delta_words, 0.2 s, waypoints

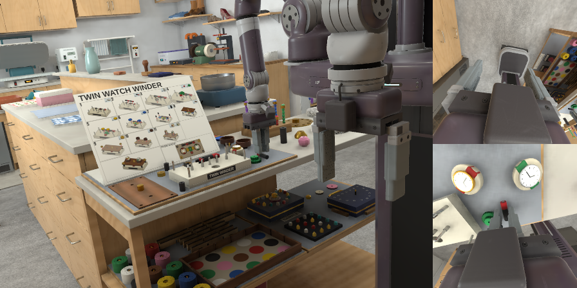R 109 361 1211, 0 100 0, 88 0 48, 18. L 171 205 498, 0 100 0, -60 0 80, 94. Base. Camera 401, -3 26 96, 99 10 0

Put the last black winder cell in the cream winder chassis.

R down 11 tipaway 0 L right 0
